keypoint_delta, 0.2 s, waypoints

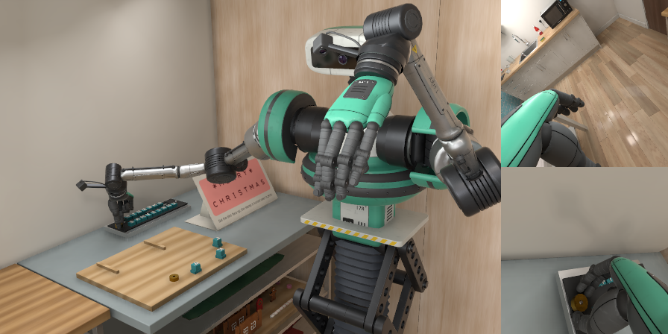R -464 691 1657, 1 100 -1, -15 1 99, 26, tips 12 25 124, 23 66 124, 7 66 124, -10 40 60, -21 40 54. L 122 233 701, 0 100 0, 61 0 79, 96, tips 15 12 123, 21 -106 124, 4 -106 125, -13 -107 122, -28 -104 102. Base. Camera 728, -1 29 96, 100 3 0

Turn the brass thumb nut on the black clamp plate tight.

R502500501518501504477501498t502501501i500501501m500501500r500500504l500500504 L499500500501501499501500499 B500500500
